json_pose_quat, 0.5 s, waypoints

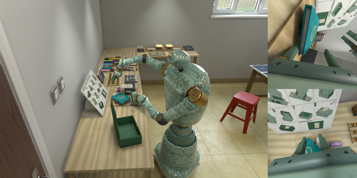R 557 -428 199, 51 -11 -85, -16 -99 4, 40. L 432 -328 64, 46 -85 -25, 12 -22 97, 85. Base. Camera 780 1081 990, -24 -83 -50, -96 28 0
{"right": {"position": [0.557, -0.428, 0.199], "rotation": [0.040, 0.960, -0.070, 0.268], "gripper": 0.040}, "left": {"position": [0.432, -0.328, 0.064], "rotation": [0.593, 0.767, 0.195, 0.152], "gripper": 0.085}, "base": [0.000, 0.000, 0.000]}

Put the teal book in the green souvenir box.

{"left": {"gripper": 0.024}}
